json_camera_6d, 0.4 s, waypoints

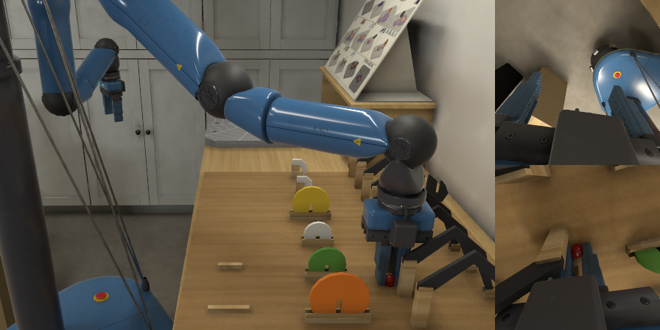R 224 173 755, -1 92 38, -100 -2 3, 16. L -468 -177 1670, -1 92 39, 54 33 -77, 94. Base. Camera 470, 1 -92 -38
{"right": {"position": [0.224, 0.173, 0.755], "rotation": [-0.036, 0.380, -0.924, -0.999, -0.022, 0.030], "gripper": 0.016}, "left": {"position": [-0.468, -0.177, 1.670], "rotation": [0.840, -0.206, 0.502, 0.542, 0.330, -0.773], "gripper": 0.094}, "base": [0.000, 0.000, 0.000]}

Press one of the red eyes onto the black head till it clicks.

{"right": {"position": [0.223, 0.135, 0.739], "rotation": [-0.035, 0.380, -0.924, -0.999, -0.021, 0.030], "gripper": 0.000}, "left": {"position": [-0.468, -0.177, 1.670], "rotation": [0.840, -0.206, 0.502, 0.542, 0.330, -0.773], "gripper": 0.094}, "base": [0.000, 0.000, 0.000]}
